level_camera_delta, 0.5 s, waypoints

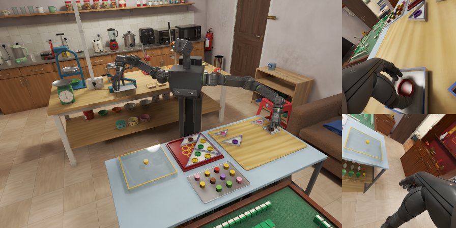R -402 600 1454, 0 100 0, -27 0 -96, 81, tips 13 -10 103, 18 89 104, 3 90 105, -11 90 102, -24 88 86. L 712 902 1287, 0 100 0, 45 0 89, 45, tips 13 -11 105, 20 -68 105, 6 -68 106, -9 -34 55, -18 -33 50. Base. Camera 934, -2 50 86, 100 4 0

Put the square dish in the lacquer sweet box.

R500500500 L500510500500500500496t500497500i500503500m500503500r500500500l500500500 B500500500
